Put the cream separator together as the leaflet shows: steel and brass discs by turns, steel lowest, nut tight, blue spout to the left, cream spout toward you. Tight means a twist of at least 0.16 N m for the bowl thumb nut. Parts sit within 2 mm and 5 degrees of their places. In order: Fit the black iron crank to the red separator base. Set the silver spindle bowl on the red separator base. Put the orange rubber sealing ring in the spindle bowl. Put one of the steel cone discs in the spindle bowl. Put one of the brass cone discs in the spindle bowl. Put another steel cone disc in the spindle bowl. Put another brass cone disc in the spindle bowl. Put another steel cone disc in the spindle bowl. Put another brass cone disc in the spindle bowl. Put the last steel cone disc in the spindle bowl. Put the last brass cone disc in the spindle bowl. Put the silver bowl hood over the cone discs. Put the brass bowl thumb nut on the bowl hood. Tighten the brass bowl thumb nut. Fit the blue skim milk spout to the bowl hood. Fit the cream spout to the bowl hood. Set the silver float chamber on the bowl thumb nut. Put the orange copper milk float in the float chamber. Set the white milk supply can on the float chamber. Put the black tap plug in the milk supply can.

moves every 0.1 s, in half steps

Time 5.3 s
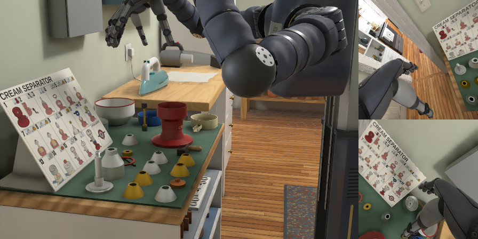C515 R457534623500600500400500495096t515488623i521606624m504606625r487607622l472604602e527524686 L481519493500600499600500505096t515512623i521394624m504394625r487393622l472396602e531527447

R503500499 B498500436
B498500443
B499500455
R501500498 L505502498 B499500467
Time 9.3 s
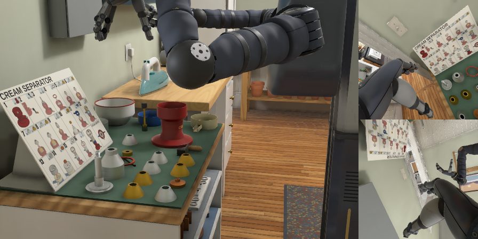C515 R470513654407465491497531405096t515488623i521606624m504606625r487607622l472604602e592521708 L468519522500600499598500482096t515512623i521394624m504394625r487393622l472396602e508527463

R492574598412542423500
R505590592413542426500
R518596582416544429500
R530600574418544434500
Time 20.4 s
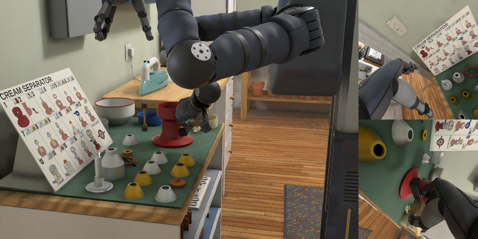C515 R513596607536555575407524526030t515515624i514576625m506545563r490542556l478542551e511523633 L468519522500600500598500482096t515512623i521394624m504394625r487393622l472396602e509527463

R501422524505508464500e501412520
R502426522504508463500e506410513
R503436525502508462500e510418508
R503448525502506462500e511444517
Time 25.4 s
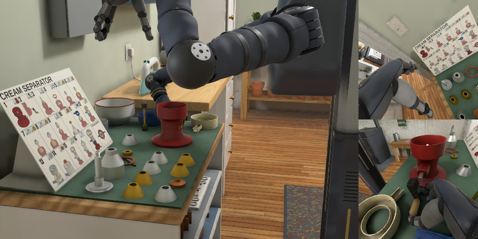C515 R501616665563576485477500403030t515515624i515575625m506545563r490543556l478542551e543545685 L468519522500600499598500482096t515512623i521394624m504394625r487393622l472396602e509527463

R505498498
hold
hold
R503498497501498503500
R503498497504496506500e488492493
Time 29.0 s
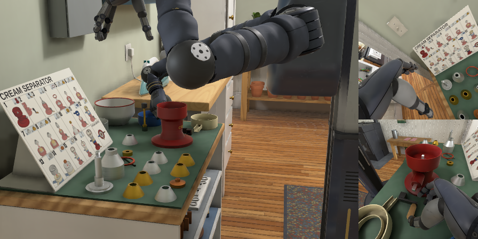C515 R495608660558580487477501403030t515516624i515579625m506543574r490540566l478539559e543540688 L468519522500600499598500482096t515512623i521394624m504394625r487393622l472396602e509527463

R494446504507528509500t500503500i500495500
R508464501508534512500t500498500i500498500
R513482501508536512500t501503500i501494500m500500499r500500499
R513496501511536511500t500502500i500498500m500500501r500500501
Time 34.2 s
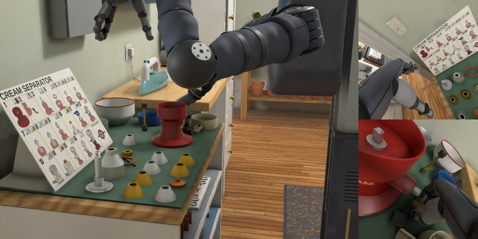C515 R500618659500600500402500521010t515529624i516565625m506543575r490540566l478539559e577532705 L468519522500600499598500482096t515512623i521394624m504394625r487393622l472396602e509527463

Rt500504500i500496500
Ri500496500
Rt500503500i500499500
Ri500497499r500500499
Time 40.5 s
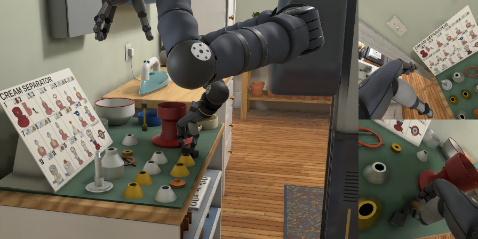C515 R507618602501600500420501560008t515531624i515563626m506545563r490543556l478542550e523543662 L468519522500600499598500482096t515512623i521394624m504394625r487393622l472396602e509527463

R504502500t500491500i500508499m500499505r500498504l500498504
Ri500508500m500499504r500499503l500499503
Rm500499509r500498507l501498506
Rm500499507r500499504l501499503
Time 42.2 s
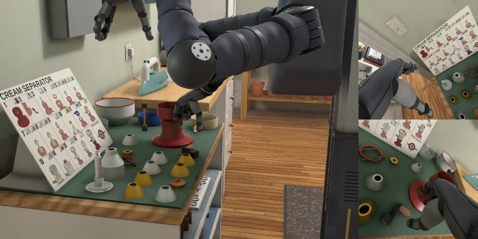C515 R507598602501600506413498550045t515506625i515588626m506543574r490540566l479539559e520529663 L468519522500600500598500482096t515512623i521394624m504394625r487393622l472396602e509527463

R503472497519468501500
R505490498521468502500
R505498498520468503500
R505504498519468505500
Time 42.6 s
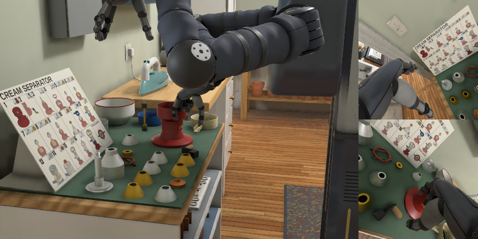C515 R507594602498598519405492530046t515505625i515589626m506543574r490540566l479539559e518524659 L468519522500600499598500482096t515512623i521394624m504394625r487393622l472396602e509527463

R505508498519468505500
R505510498522468504500e490480481
R505510498522468504500e490476477
R508514497519468505500
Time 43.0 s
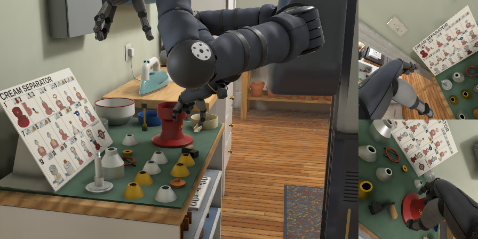C515 R507595602487593534401486501046t515505625i515589626m506543574r490540566l479539559e515520654 L468519522500600499598500482096t515512623i521394624m504394625r487393622l472396602e509527463

R507516498519468505500
R506516500519468505500e501510498
R507516498519468505500e505526508
R508518501519468505500e509532516
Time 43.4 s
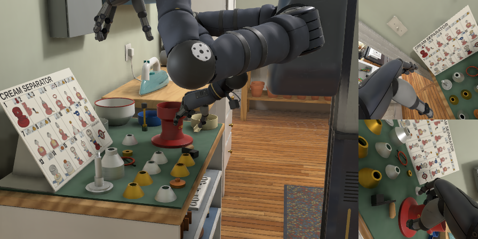C515 R507598602475587543404484475046t515505625i515589626m506543574r490540566l479539559e515522652 L468519522500600500598500482096t515512623i521394624m504394625r487393622l472396602e509527463

R506516500519468505500e511532526
R506516500519468505500e514532529
R508516501519468505500e511518517
R508518501519468505500e509512516
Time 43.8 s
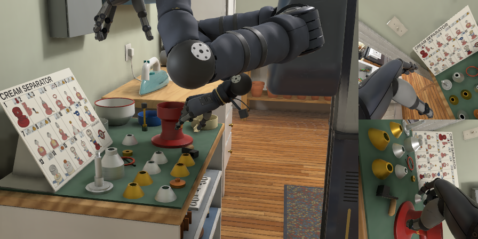C515 R508601602460579547414486451046t515505625i515589626m506543574r490540566l479539559e517529655 L468519522500600500598500482096t515512623i521394624m504394625r487393622l472396602e509527463

R506518500519468505500e514518520
R506518500519468505500e518522531
R506516502519468507500e520520531
R507516503519470507500e516514530
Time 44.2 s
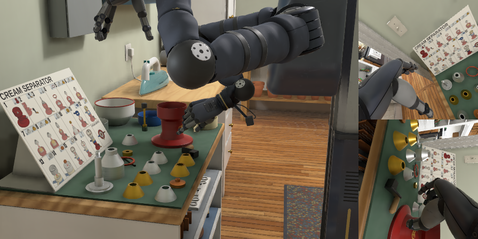C515 R508603602448571548427491433046t515505625i515589626m506543574r490540566l479539559e519534659 L468519522500600500598500482096t515512623i521394624m504394625r487393622l472396602e509527463

R506514502516474504500e515506527
R504512501512482502500e512502524
R504508501507488503500e509500521
hold
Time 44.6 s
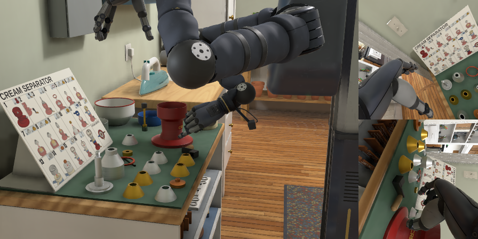C515 R508606602438564545439497421046t515505625i515589626m506543574r490540566l479539559e522537663 L468519522500600500598500482096t515512623i521394624m504394625r487393622l472396602e509527463

hold
R503500499
hold
R503502499
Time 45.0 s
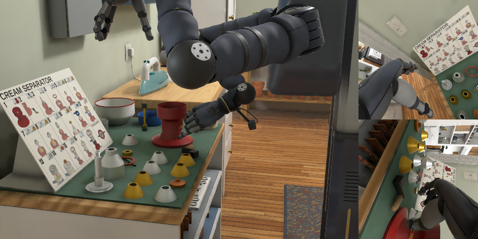C515 R508606602437563545440497420046t515505625i515589626m506543574r490540566l479539559e522537663 L468519522500600500598500482096t515512623i521394624m504394625r487393622l472396602e509527463

R502510501e506504507
R504520501e512516513
R504536501e521534517
R504548500502498501500e527544519
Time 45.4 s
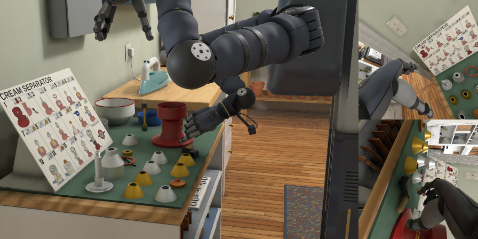C515 R508611602437563545440498420046t515505625i515589626m506543574r490540566l479539559e524542665 L468519522500600500598500482096t515512623i521394624m504394625r487393622l472396602e509527463

R504546501e529542520
R502536501e529534520
R502526501e523526518
R504520501e517516513
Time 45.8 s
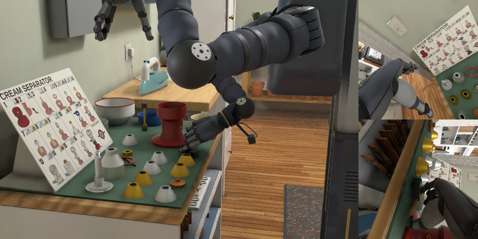C515 R508618602437563545441498419046t515505625i515589626m506543574r490540566l479539559e530551668 L468519522500600500598500482096t515512623i521394624m504394625r487393622l472396602e509527463

R504512501e508506507
hold
R503502499
Rt500502500i500497500
Rt500510500i500490500
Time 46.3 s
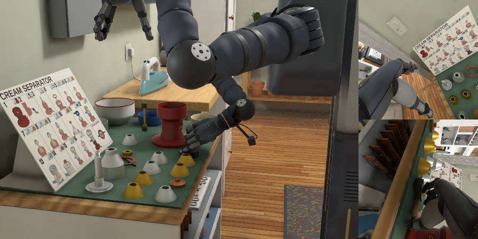C515 R508619602437563545441498419045t515506625i515587626m506543574r490540566l479539559e532552668 L468519522500600500598500482096t515512623i521394624m504394625r487393622l472396602e509527463

Ri500489500
Rt500509500i500490500
Rt500509500i500488500
Rt500502499i500494499
Rt501515497i502482496m500500498r500500498l500501498
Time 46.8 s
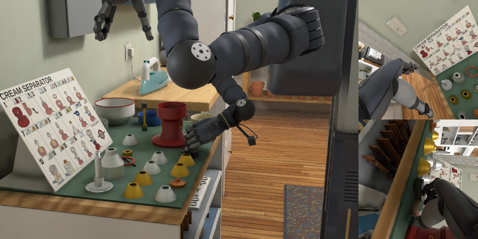C515 R508619602437563545441498419031t515514625i514577626m506543574r490540566l479539559e532552668 L468519522500600500598500482096t515512623i521394624m504394625r487393622l472396602e509527463

Rt502529493i504471491m500500497r500500497
Rt503534491i505469490m500500497l501500497
Rt503537490i505467489m500500497r500500497l501500497
Rm500500497r500500497
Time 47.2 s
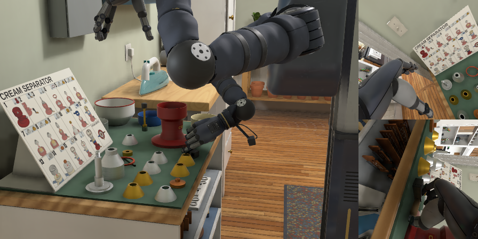C515 R508619602436563545441498419029t515515624i517575625m507543571r490540563l479539556e532552668 L468519522500600500598500482096t515512623i521394624m504394625r487393622l472396602e509527463

Rm500500497l500500498
Rm500500497r500500497l500500498
R504502501
R504490501m500500497r500501497l500501498e509498514
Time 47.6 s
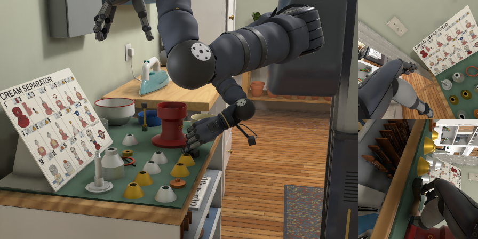C515 R508619602436563545441498419029t515515624i518575625m507544567r491540559l479539554e532552668 L468519522500600500598500482096t515512623i521394624m504394625r487393622l472396602e509527463

R507478505499500497500e523498530
R516474521494498489500t505536490i501466488m500500497l500501498e545488562
R527476540488494480500m500501498r499501498e567470592
R539480556484492475500e581450606
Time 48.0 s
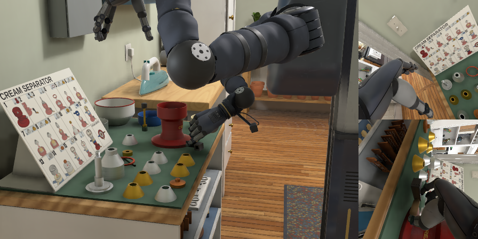C515 R512613607443572539443499418029t515515624i518575625m507544564r490541557l479541552e541551680 L468519522500600500598500482096t515512623i521394624m504394625r487393622l472396602e509527463

R542486563482492469500e595438603
R543488566481492467500t505536490m500501499r500502499l500501499e605426594
R543488566481492467500e608418580
R544490564481490467500e610422559
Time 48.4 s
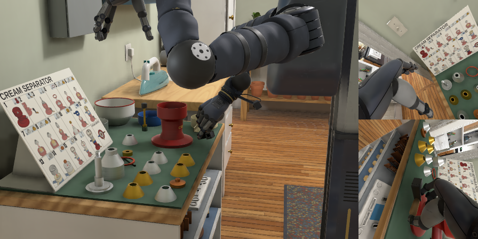C515 R522611621460588526448501414030t516515624i518575625m507545563r490543556l478542551e564536700 L468519522500600500598500482096t515512623i521394624m504394625r487393622l472396602e509527463

R542492563481490467500e611428547
R533492558482492469500e592442529
R523492552485494473500
R512492546487494473500
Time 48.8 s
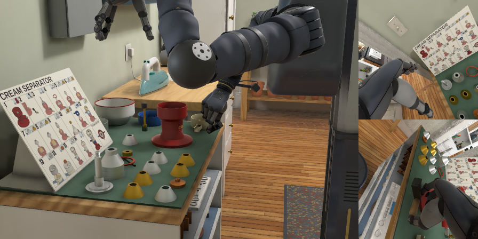C515 R529609632479597512454501411030t516515624i518575625m507545563r490543556l478542550e585523708 L468519522500600500598500482096t515512623i521394624m504394625r487393622l472396602e509527463

R504492540490496477500
R499492536491496479500
R500494534493496480500t505536490i502467489e492476499
R493492536491496479500e488486498
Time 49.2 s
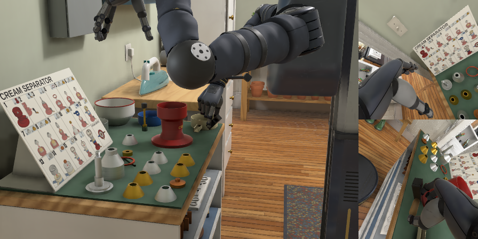C515 R529608639491599506456501410030t517515624i518575625m507545563r490543556l478542550e589517708 L468519522500600500598500482096t515512623i521394624m504394625r487393622l472396602e509527463

R488490536490494477500e482494502
R482486536490494477500e472500500
R473484541489492472500e456500498
R458480548487492467500e434504494 Le495502507
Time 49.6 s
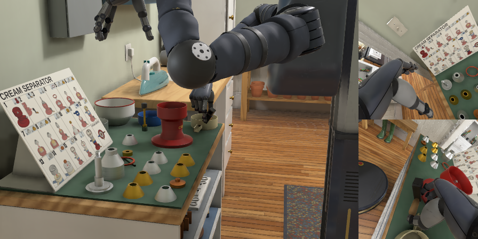C515 R524604649512599497461502408030t518515624i518575625m507545563r490543556l478542550e587516708 L468519522500600499598500482096t515512623i521394624m504394625r487393622l472396602e509527463

R446478550486492465500e419510488 Le495502507
R442478551486492465500e407514481
R441486552486492465500
R442500551488492463500
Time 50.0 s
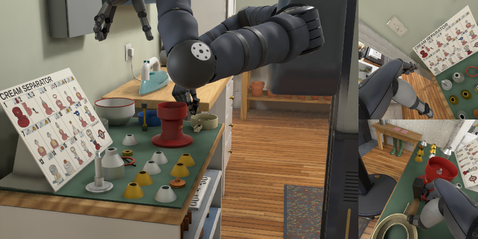C515 R514600658535593489467501406030t518515624i518575625m507545563r490543556l478542550e571519705 L468519522500600499598500482096t515512623i521394624m504394625r487393622l472396602e509527463

R448518546491492467500
R454536542492492471500e391558443
R461548534493494474500e401578434
R471560514496496481500e415582431
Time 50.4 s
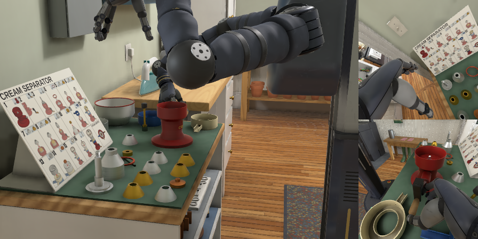C515 R503606667556582485472501404030t518515624i518575625m507545563r490543556l478542550e550529695 L468519522500600499598500482096t515512623i521394624m504394625r487393622l472396602e509527463

R482562495500496489500
R493548484
R500528483e477538470
R504512489502500501500e488526482
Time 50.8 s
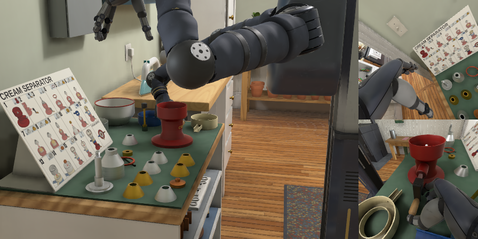C515 R500616665560579485474502403030t518515624i518575625m507545563r490543556l478542550e543539688 L468519522500600500598500482096t515512623i521394624m504394625r487393622l472396602e509527463

hold
hold
hold
R503500497499498502500
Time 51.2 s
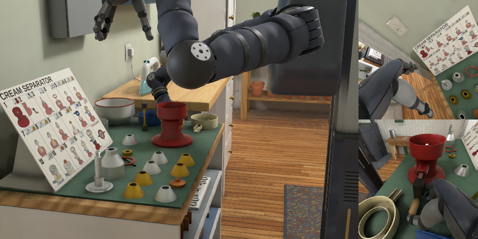C515 R500616665560579485474502403030t518515624i518575625m507545563r490543556l478542550e543540688 L468519522500600499598500482096t515512623i521394624m504394625r487393622l472396602e509527463

R502500494498496506500
R501500492498496506500
R501502492499496504500
R501502487
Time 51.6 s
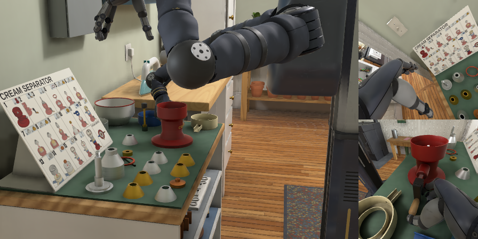C515 R500617663558580486477500403030t518515624i518575625m507545563r490543556l478542550e543540687 L468519522500600499598500482096t515512623i521394624m504394625r487393622l472396602e509527463

R501500487
R499498485
R501498481
R501500481
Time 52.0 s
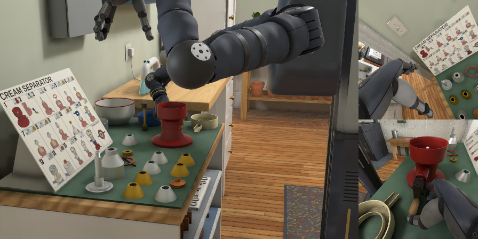C515 R499616660558580486477499403030t518515624i518575625m507545563r490543556l478542550e543540687 L468519522500600499598500482096t515512623i521394624m504394625r487393622l472396602e509527463

R501500485
R501500492
hold
R503500497
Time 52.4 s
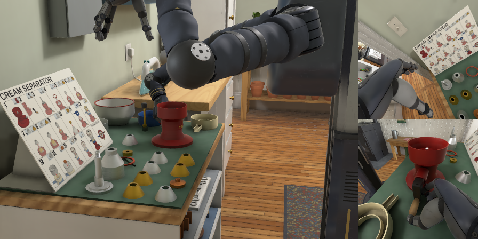C515 R498616659558580486477500403030t518515624i518574625m507545563r490543556l478542550e543540687 L468519522500600499598500482096t515512623i521394624m504394625r487393622l472396602e509527463

hold
Rt502528494i501474493
Rt501510499i500491499
Rt500499500i500501500
Rt501498500i501502500
Rt501497500i501503500
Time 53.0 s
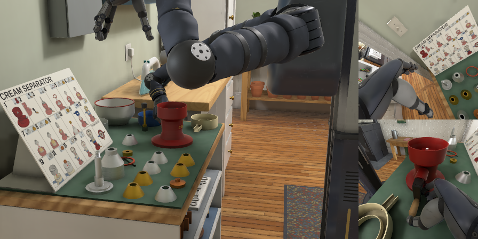C515 R498616658558580486477499403034t517512625i518576626m507545563r490543556l478542550e543540687 L468519522500600499598500482096t515512623i521394624m504394625r487393622l472396602e509527463

Rt500497500i500504500
Rt499496500i499506500m500499505r500498504l500499503
Rt498499500i498504500m500498507
Rt498501500i498503500m500499508r500498507l501498506
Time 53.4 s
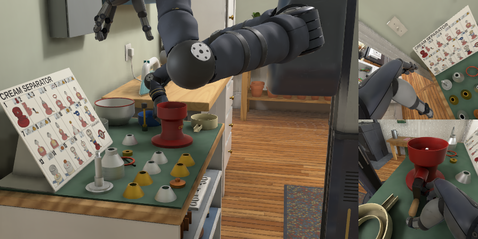C515 R498616658558580486477500403039t517508625i517582626m507544567r490542559l478541553e543540687 L468519522500600499598500482096t515512623i521394624m504394625r487393622l472396602e509527463

Rt498502500i498501500m500500506r500500504l500499503
Rm500500505r500500503
Rr500500502l500500502
Rt500501500r500500502
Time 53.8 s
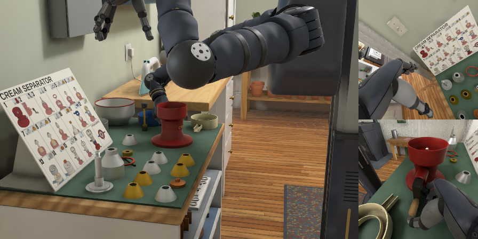C515 R498616658558580486477500403038t515510625i515583626m507543574r490541563l478540557e543540687 L468519522500600499598500482096t515512623i521394624m504394625r487393622l472396602e509527463

Rr500500502
Rr500500502l500500502 Lr500502500
Li501500500m501500500r500520501l501508504
Rr500499501l501500501 Li502500500r501552487l503537506
Rl501500501 Lm502500500r502563458l507561486
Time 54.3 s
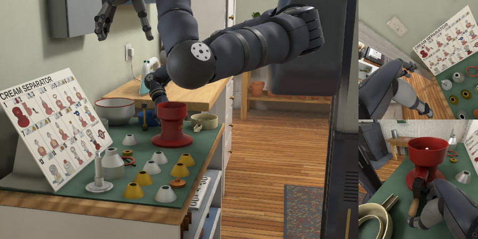C515 R498616658558580486477500403037t515511625i515583626m507543574r490541566l478540559e543540687 L468519522500600499598500482096t515512623i522395624m505394625r488416622l473407607e509527463

Li502500500r502544447l507555457
Lr502516459l505528452
Lr501502485l501504471
Ll500499491
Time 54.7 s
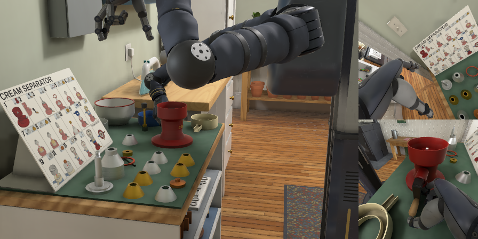C515 R498616658558580486477500403037t515511625i515583626m507543574r490540566l479539560e543540687 L468519522500600499598500482096t515512623i524395624m506394625r490460570l479462565e509527463

R503498499 L502504501t500496501i500507501m500504500r500500497l500500497
R497490501 L499512502t500488501i500515501m500512500e505500493
R490480505 L495526502500502500500t500489501i500514501m500512500r500499497l500500499e517494479
R483462511503504503500 L489550502500504500500t500487500i500511500m500512500e526500471
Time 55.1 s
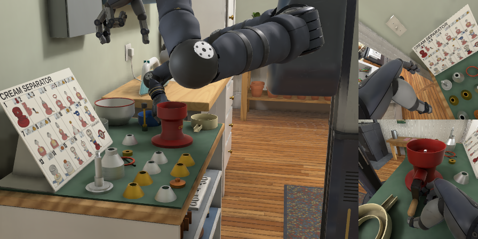C515 R497615659558580486477500403037t515511625i515583626m507543574r490540566l479539560e542539687 L467521523500600499598500482086t515505624i524406626m506401625r490460567l479461559e511527461

R480448518504510506500 L481574504500506500500t500488500i500511500m500512500e527518474
R494450526510518508500 L474590505502508501500t500487500i500511500m500512500e524534483
R513462528513526511500 L471598508502510501500t500487500i500511500m500512500e521544491
R525472531512530513500 L470602510502510501500t500488500i500512500m500512500e519546495
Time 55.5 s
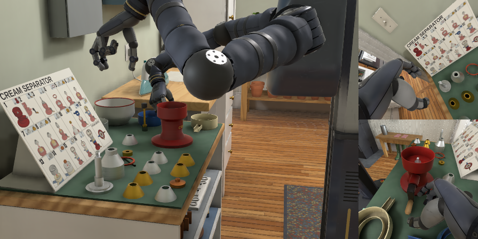C515 R494605663553584485468504405037t515511625i515583626m507543574r490540566l479539560e549531694 L462537523500600500597499477057t515490624i524419626m506416625r490460566l479461560e517532455

R527476530512532513500 L471602508499508502500t500490500i500505500m500511500e514550503
R528478528514532514500 L471602508499508502500t500497500i500505500m500505500e509552510
R526476527514530514500 L469604507502508501500t500498500m500504500
R526478527512530513500 L469604507502508501500t500501500m500501500
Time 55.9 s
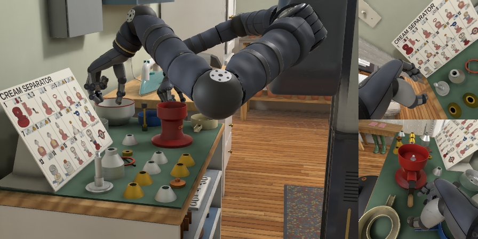C515 R499600670538591483444509418037t515511625i515583626m507543574r490540566l479539560e567524704 L454562526501600500595499469038t515480624i524428626m506427625r490460566l479461560e521541455

R526478527512530513500 L469602507499508502500t500494499i500504499m500504499r500500499l500500499
R529476526514530514500 L473594509499508502500t500497500i500501500m500501500r500500499l500500501
R529476526514530514500 L476582506501508503500t500495499i500503499m500503499l500500499
R527478525514530514500 L483560504t500501500i500498500m500499500r500500501l500500501
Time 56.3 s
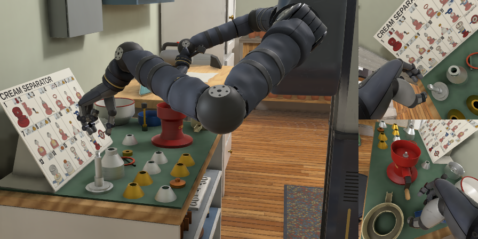C515 R504595676525596485426509434037t515511625i515583626m507543574r490540566l479539560e584520708 L448582527500600500593500463031t515476624i524431625m506430625r490460566l479461560e523549457

R527478525514530514500 L490536503502502501500t500501500
R526478527512530513500 L497516501
R526478527512532513500
R527480525514530514500 L502500501499500502500
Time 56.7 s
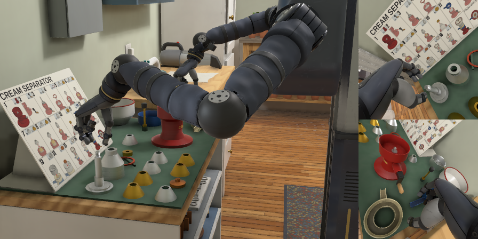C515 R508590681514598490413507451037t515511625i515583626m507543574r490540566l479539560e601518708 L446587527500600500593500462033t515477624i524429625m506429625r490460567l479461560e523551458

R527478525514530514500 Lr500500499
R524480522512528513500
R521482519511524511500
R516488515508516507500
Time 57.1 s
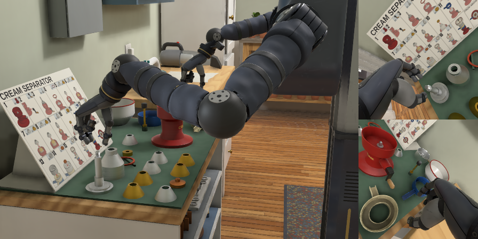C515 R513585687502600499404502473037t515511625i515583626m507543574r490540566l479539560e614517706 L446587527500600500593500462033t515477624i524429625m506429625r490460566l479461560e523551458

R509494510505510504500e505506498
R504500506
hold
R504502501500500500500
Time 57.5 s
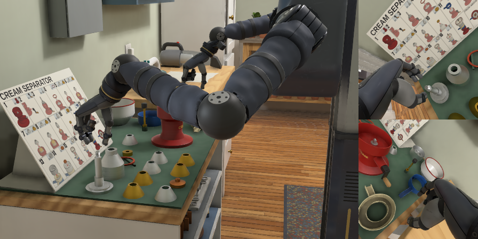C515 R514584688500600501403500478037t515511625i515583626m507543574r490540566l479539560e616518705 L446587528500600500593500462033t515477624i524429625m506429625r490460566l479461560e523551458

R504502500
hold
hold
L504502501
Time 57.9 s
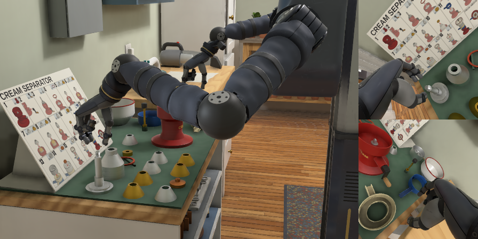C515 R514584688500600501403500478037t515511625i515583626m507543574r490540566l479539560e616518705 L446587528500600500593500462033t515477624i524429625m506429625r490460566l479461560e523551458

L506502502
R504502500
R504502500
hold
